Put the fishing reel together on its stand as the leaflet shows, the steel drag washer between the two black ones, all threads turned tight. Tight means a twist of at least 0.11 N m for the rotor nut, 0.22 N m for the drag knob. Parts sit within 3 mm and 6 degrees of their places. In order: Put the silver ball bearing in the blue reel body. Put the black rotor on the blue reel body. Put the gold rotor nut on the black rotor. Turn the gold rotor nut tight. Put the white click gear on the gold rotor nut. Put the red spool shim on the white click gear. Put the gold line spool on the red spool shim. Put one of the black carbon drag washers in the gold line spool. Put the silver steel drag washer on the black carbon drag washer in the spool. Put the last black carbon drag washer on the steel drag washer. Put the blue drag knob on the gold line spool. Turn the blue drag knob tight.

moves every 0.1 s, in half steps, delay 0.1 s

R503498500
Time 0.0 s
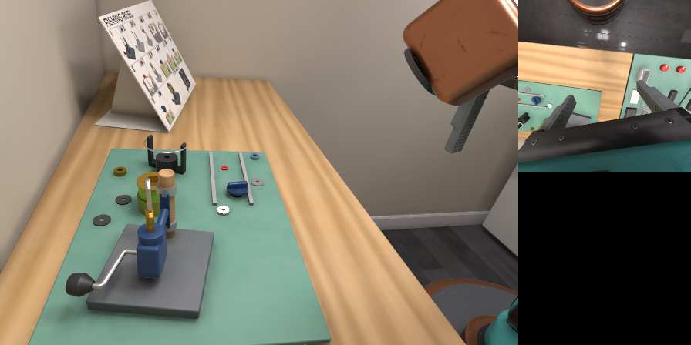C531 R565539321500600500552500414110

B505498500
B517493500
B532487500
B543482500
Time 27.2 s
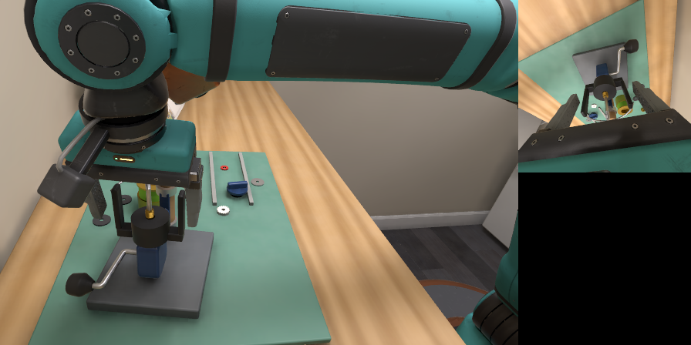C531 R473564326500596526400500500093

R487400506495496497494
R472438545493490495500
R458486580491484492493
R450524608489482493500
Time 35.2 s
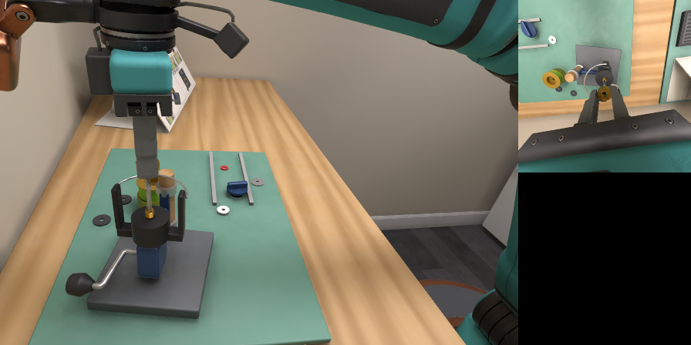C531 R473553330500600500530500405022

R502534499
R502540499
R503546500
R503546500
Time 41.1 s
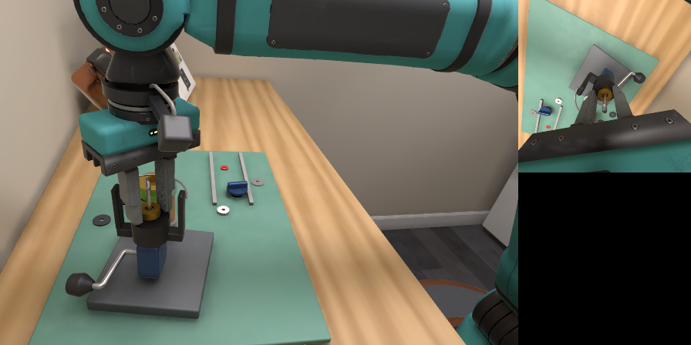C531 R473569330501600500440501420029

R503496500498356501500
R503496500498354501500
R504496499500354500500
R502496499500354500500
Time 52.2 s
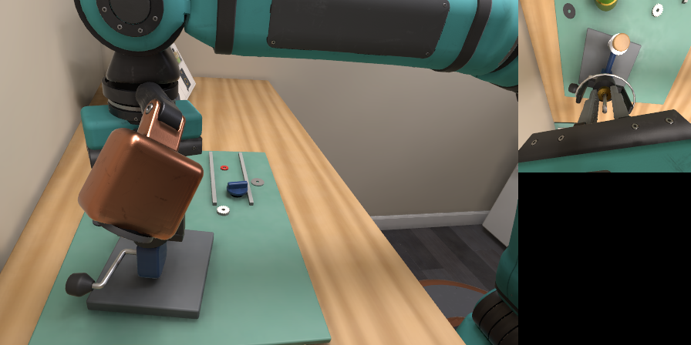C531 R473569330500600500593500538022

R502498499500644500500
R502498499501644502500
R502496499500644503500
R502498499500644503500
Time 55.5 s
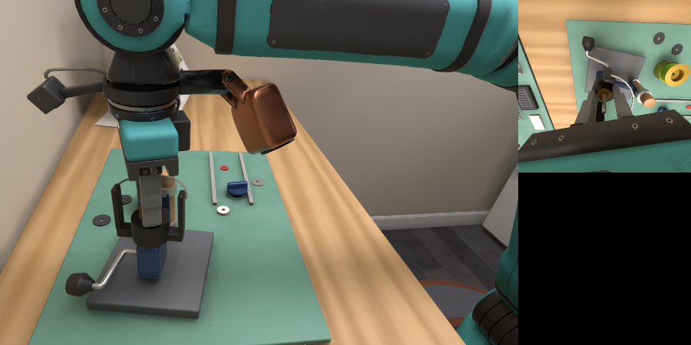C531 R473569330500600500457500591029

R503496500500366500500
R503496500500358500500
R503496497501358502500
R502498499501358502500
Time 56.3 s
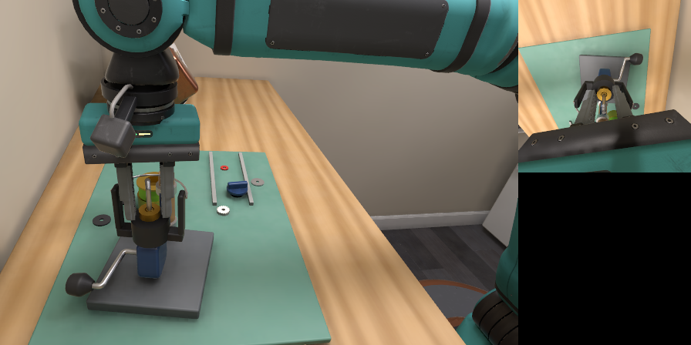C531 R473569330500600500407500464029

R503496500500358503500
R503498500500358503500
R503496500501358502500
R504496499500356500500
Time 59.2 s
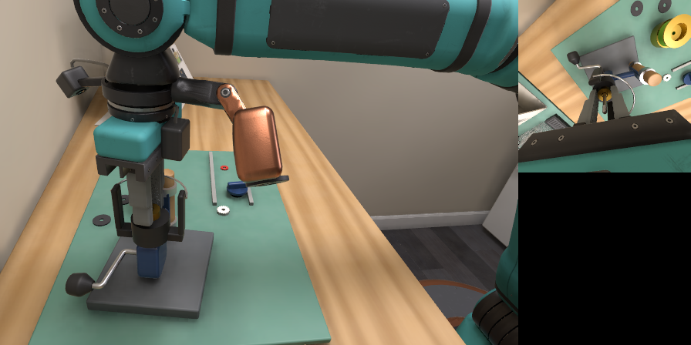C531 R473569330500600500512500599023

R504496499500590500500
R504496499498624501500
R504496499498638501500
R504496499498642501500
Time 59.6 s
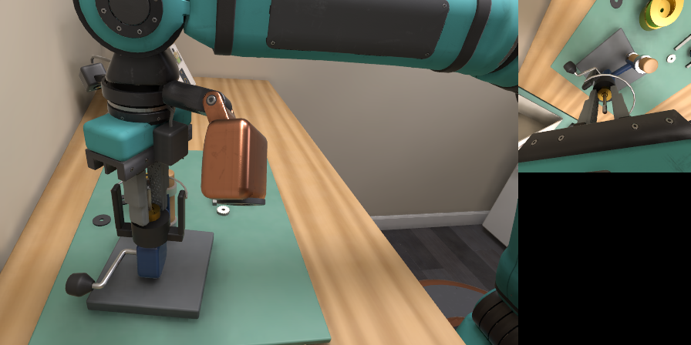C531 R473569330500600500549500587023

R504496499500644500500
R503496500498644501500
R502496499498644501500
R502496499498644501500
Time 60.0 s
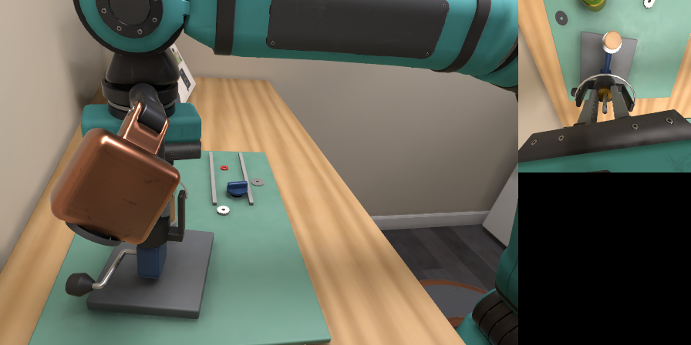C531 R473569330500600500599500514023

R502496499501642502500
R502496499501642502500
R502496499501642502500
R502496499500642503500
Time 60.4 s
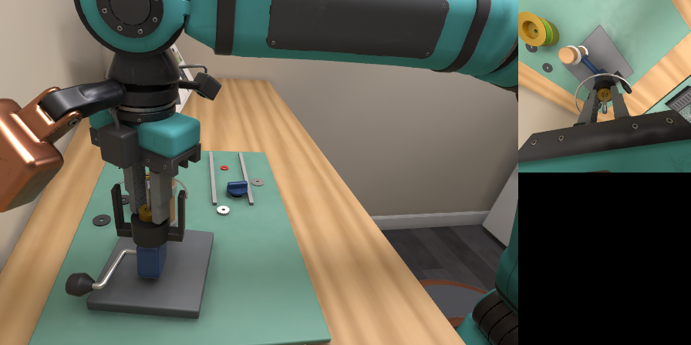C531 R473569330501600500584500445023

R502496499500642503500
R502496499501642502500
R502496499500642500500
R502496499500642500500
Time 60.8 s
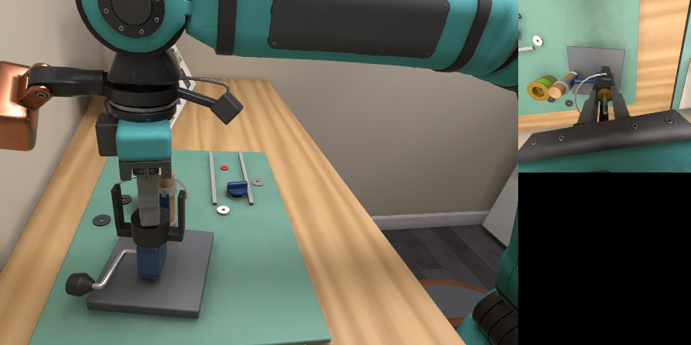C531 R473569330500600500517500401023

R502496499501642502500
R502496499501644502500
R503496500500644500500
R503496500500642500500
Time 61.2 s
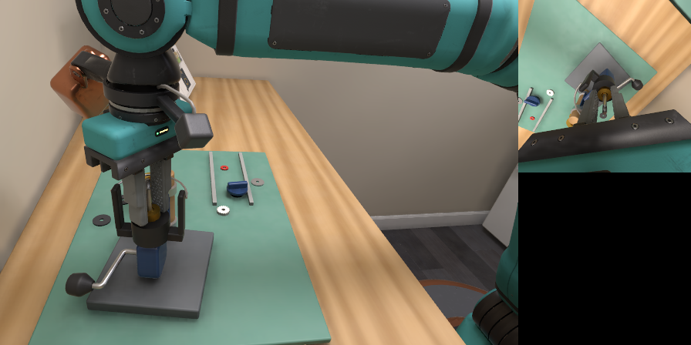C531 R473569330500600500440500420023

R503496500500642500500
R503496500500642500500
R503496500500642500500
R503496500500642500500
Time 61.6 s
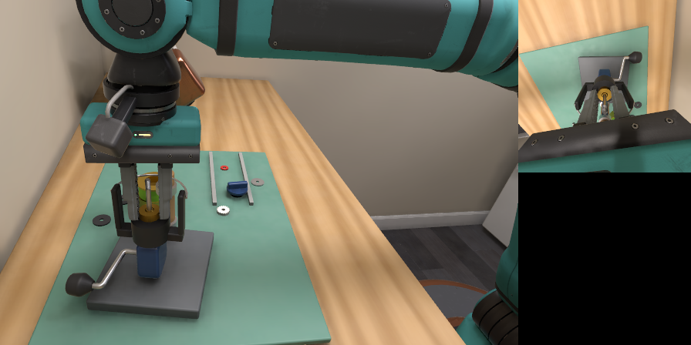C531 R473569330500600500400500490023

R503496500500642500500
R503496500500642500500
R503496500500636500500
R503496500500598500500
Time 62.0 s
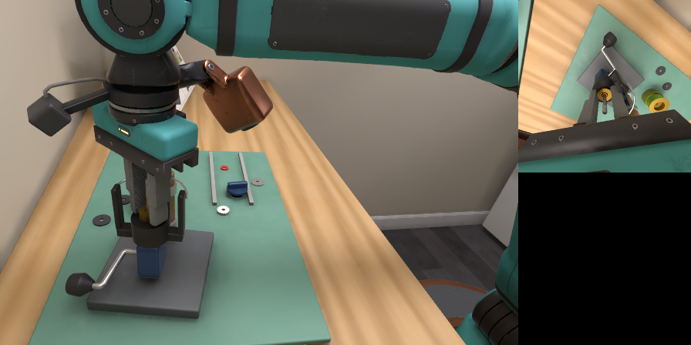C531 R473569330500600500432500573023

hold
R503496500500518500500
hold
hold
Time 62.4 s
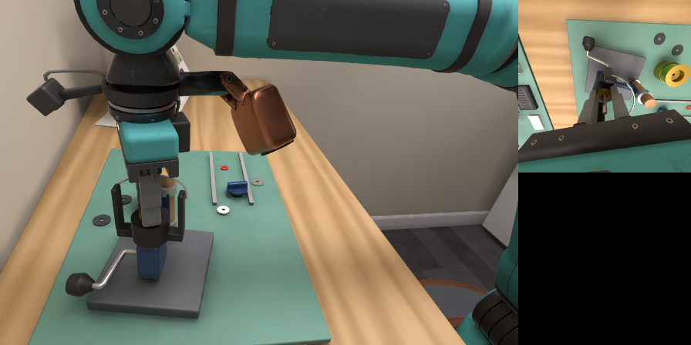C531 R473569330500600500459500591023

hold
R503496500500500500510
R503496500500500500506
hold
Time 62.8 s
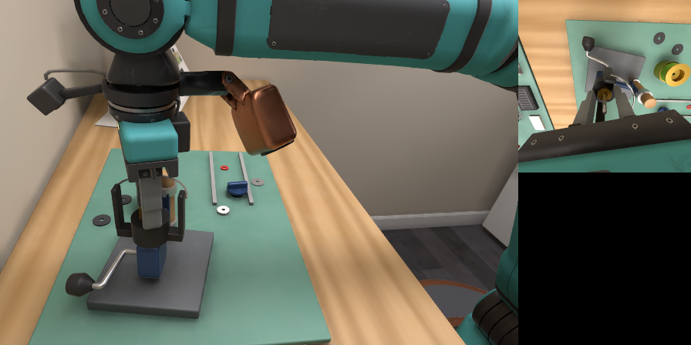C531 R473569330500600500459500591033

hold
R503498497500476500500
R504498499500432500500
R503498500500392500500
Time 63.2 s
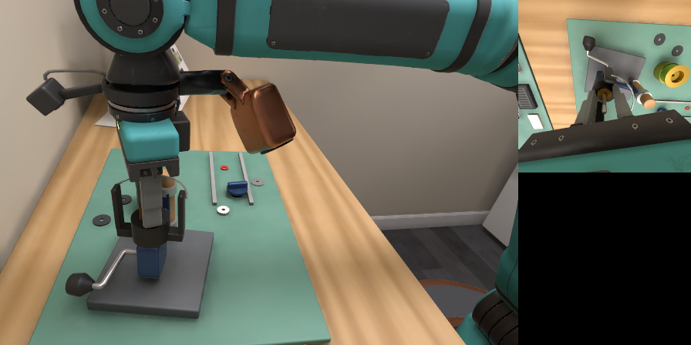C531 R473569330500600500449500586029

R503498500500368500500
R503496500500362500500
R503496497501358502500
R504496499501358502500
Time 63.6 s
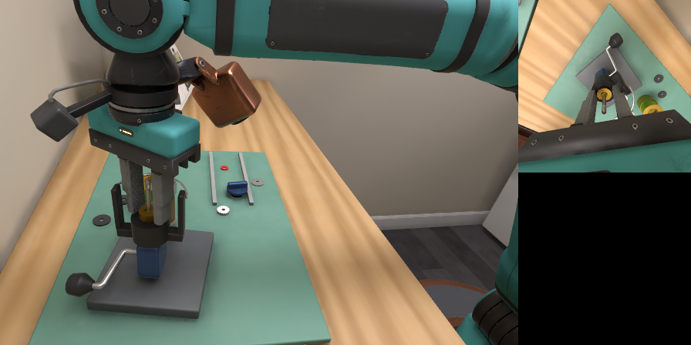C531 R473569330501600500407501536029

R504496499501358502500
R503498500500360500500
R502498499500360500500
R502498499500360500500
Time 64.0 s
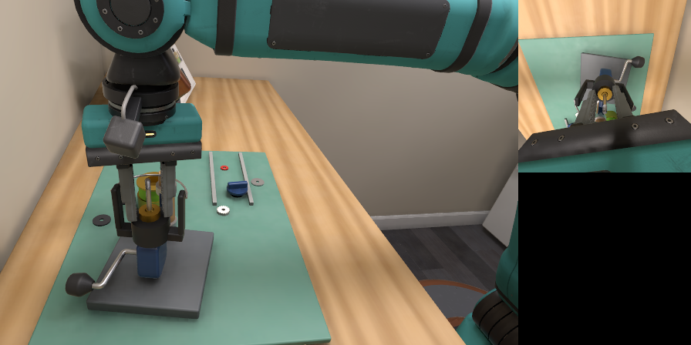C531 R473569330500600500410500456029

R503496500500360503500
R503496500498360501500
R503496500498360501500
R503498500500360500500
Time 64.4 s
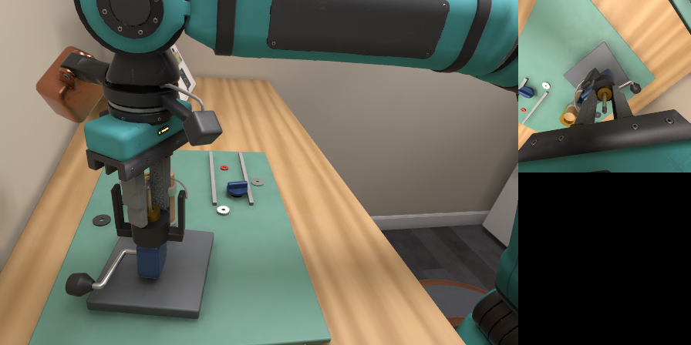C531 R473569330500600500469500405029

R503498500500358500500
R504496499500358500500
R504496499498360501500
R502496499498360501500
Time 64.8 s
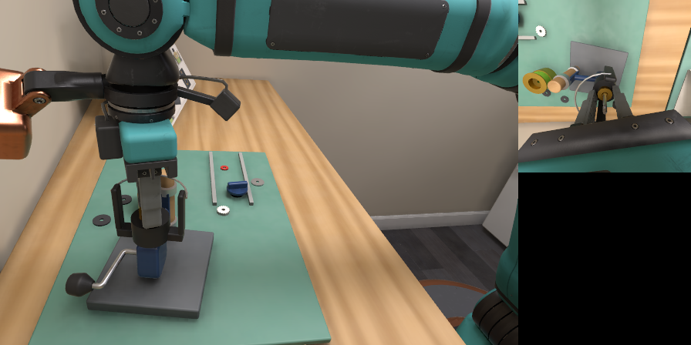C531 R473569330500600500548500412029

R503496500498360501500
R503498500500360500500
R503498500500360500500
R502498499500360500500
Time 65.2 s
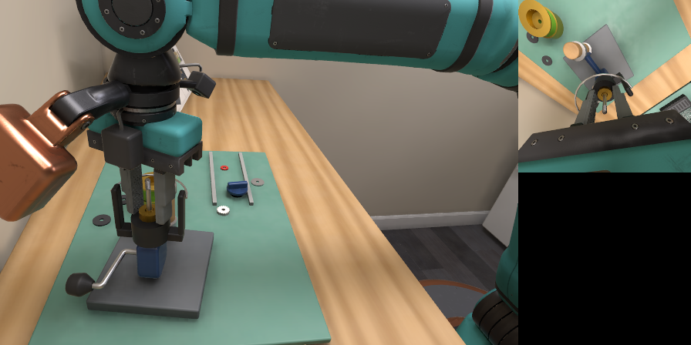C531 R473569330500600500599500484029

R502496499500360500500
R502496499500358500500
R504496499502358499500
R503498500502358499500
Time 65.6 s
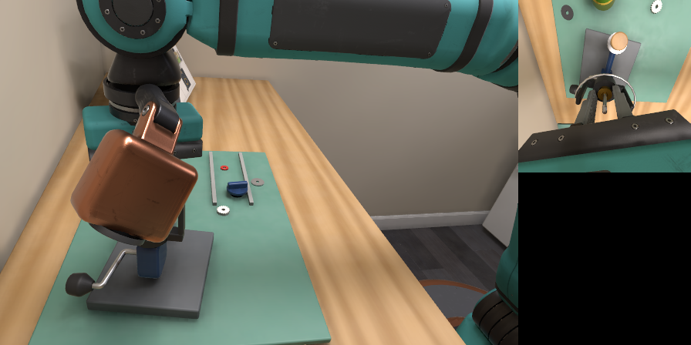C531 R473569330499600500579501561029

R503498500502360499500
R502498499500384500500
R503496500500428500500
R504496499500468500500
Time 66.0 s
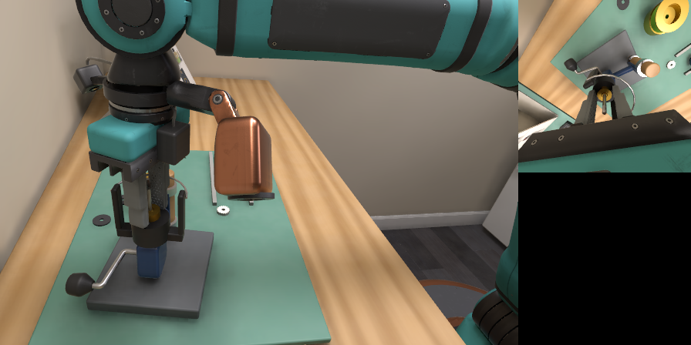C531 R473569330500600500526500596029

hold
hold
hold
R502498499500500500484
hold
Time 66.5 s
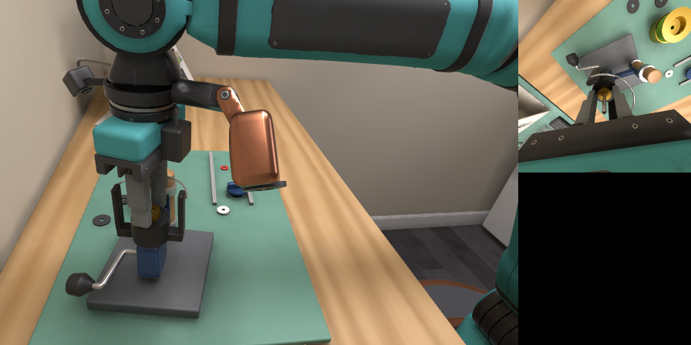C531 R473569330500600500519500598029

hold
hold
R503498500500508500500
R503498500500546500500
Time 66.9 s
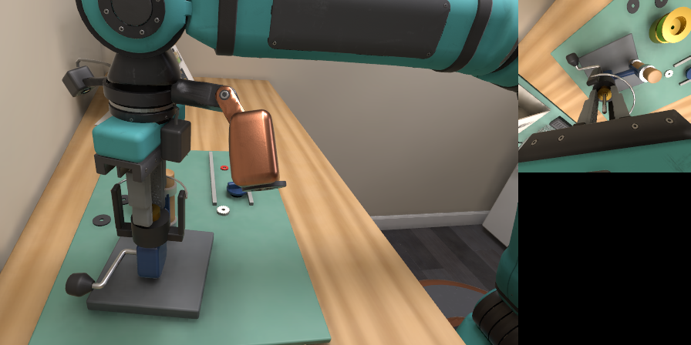C531 R473569330500600500519500598024

R503498500500588500500
R503498500500622500500
R503498500500636500500
R503498500500640500500
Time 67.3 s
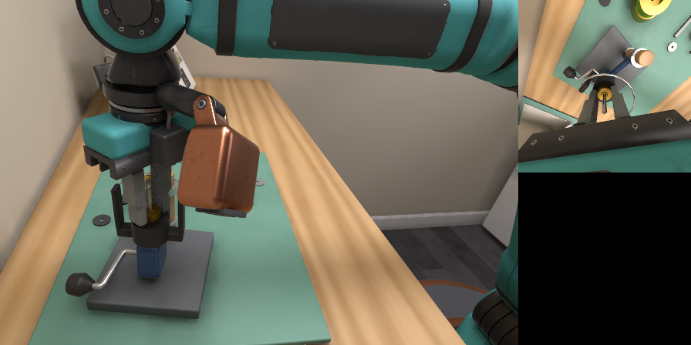C531 R473569330500600500562500578024

R503498500500640500500
R503498500500640500500
R503498500500640500500
R503498500500640500500
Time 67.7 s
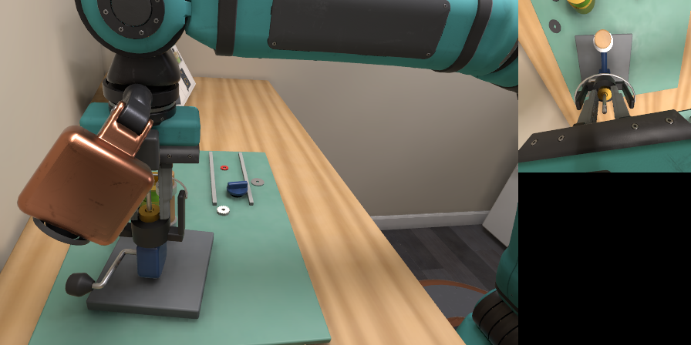C531 R473569330500600500600500499024

R503498500500640500500
R503498500500640500500
R503498500500640500500
R503498500500640500500
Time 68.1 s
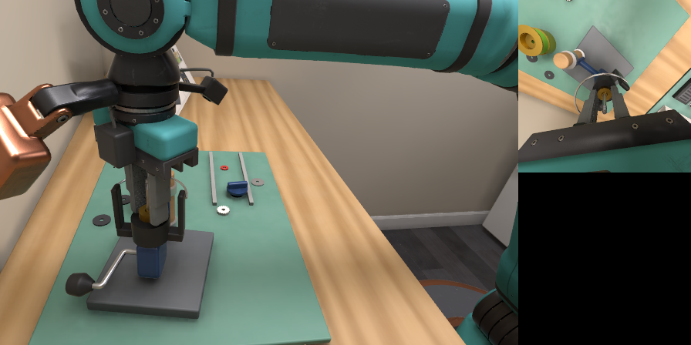C531 R473569330500600500575500434024

R503498500500640500500
R503498500500640500500
R503498500500640500500
R503498500500640500500
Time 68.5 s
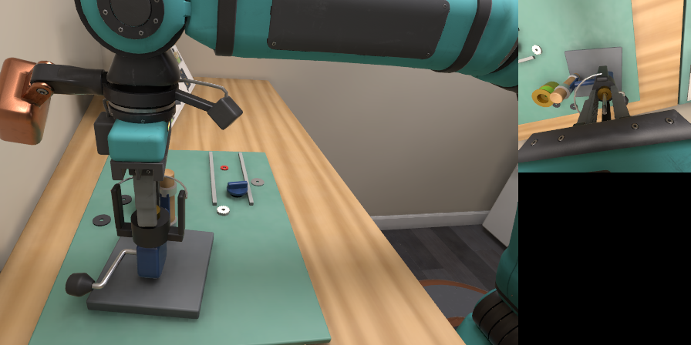C531 R473569330500600500495500400024

R503498500500640500500
R503498500500640500500
R503498500500640500500
R503498500500640500500
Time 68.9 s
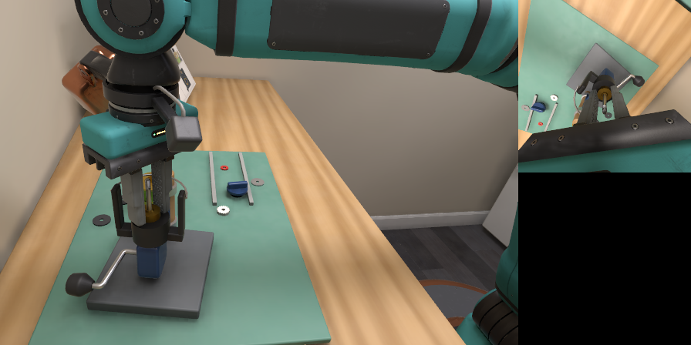C531 R473569330500600500431500428024

R503498500500638500500
R503498500500638500500
R503498500500632500500
R503498500500596500500
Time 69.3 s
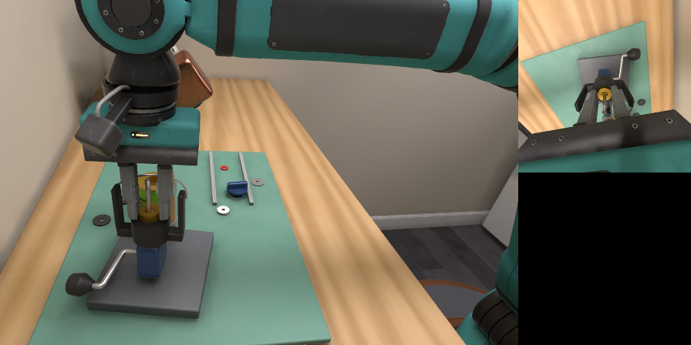C531 R473569330500600500400500498024

R503498500500554500500
hold
hold
hold
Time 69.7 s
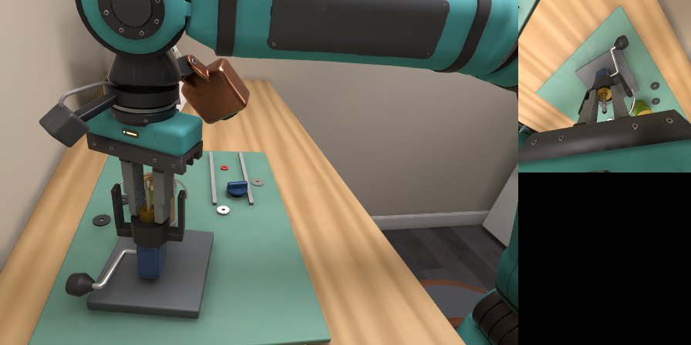C531 R473569330500600500405500531023

hold
R502496499500524500500
R502496499500546500500
R502496499500546500500
hold
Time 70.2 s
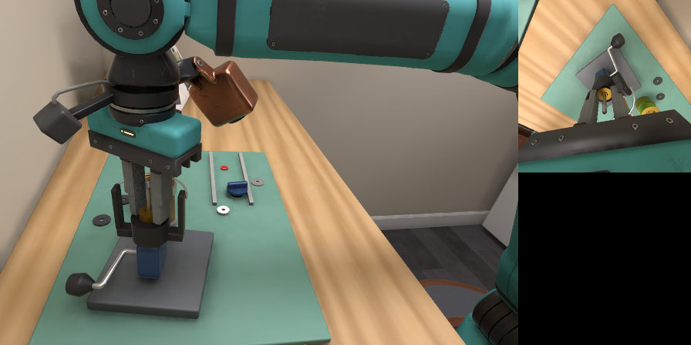C531 R473569330500600500410500545023

hold
hold
hold
R503496500501504502510
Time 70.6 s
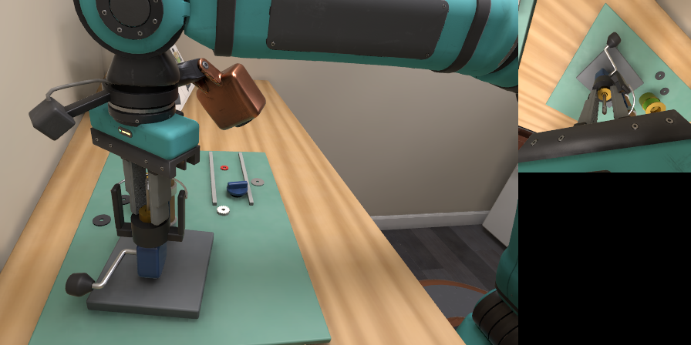C531 R473569330500600500413500550022

R502496499501504502507
hold
R503498497
hold
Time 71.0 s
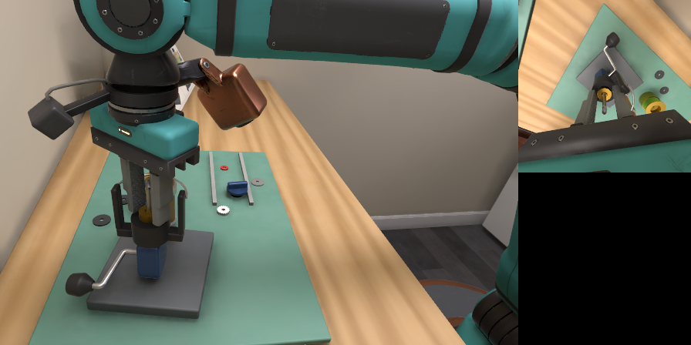C531 R473569330500600500414500551029

hold
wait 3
R503482500498490504500
R503466500498480507500
R505448503498466510500
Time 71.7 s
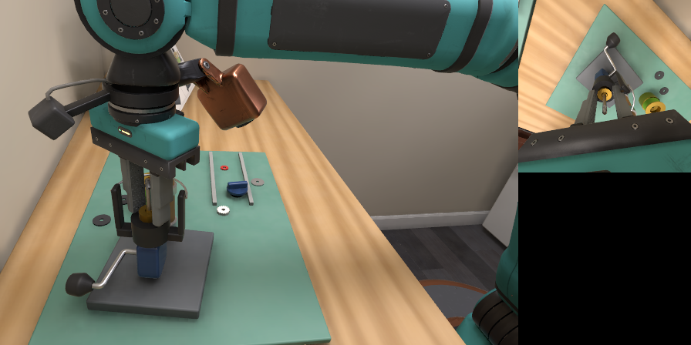C531 R473568330499600500413499549029

R507442505500458513500
R506444510502454514500
R507450515502454514500
R510460521503454516500
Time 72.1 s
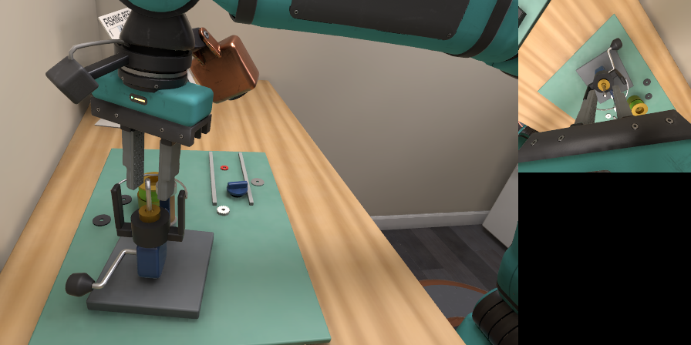C531 R473560331493600499404493528029

R514468525503454516500
R518478530506452516500
R520486536506452516500
R522496541509454516500
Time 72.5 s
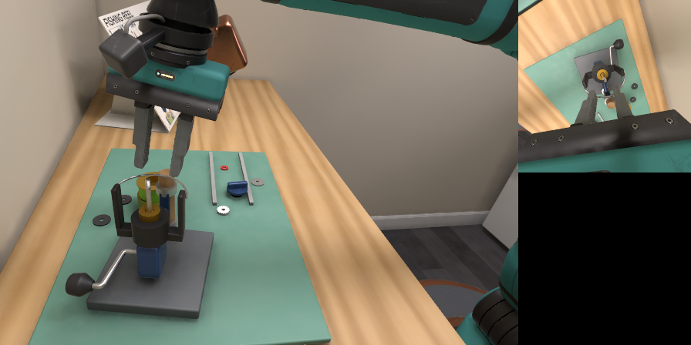C531 R475555335485599498401485501029

R522504547509454516500
R524512553510456515500
R527520556510456515500
R529526559511456517500
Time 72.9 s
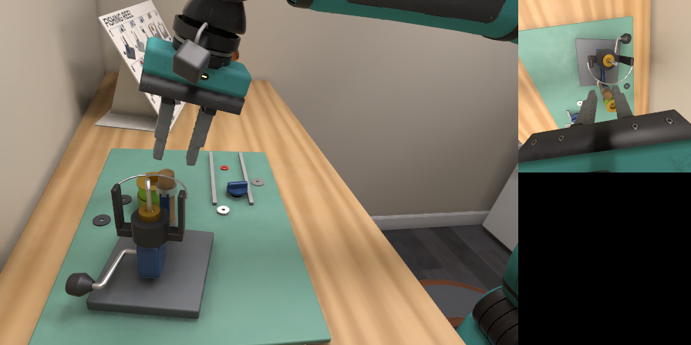C531 R478556343477597497406477474029

R529528562514454517500
R528528560514454517500
R528528560517456517500
R528530560517458517500
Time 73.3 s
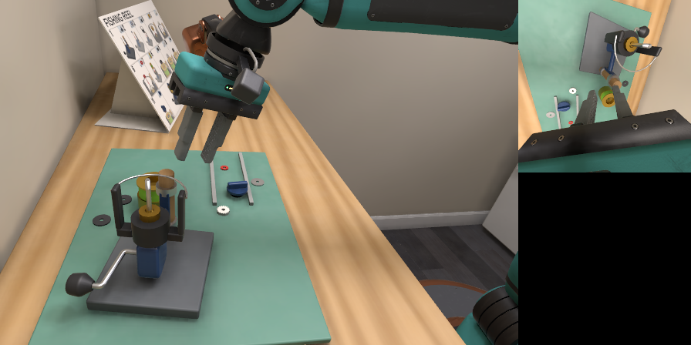C531 R482561353469595497419472449029

R529530559519458516500
R527532556519458516500
R526534552520456514500
R522538547521458516500
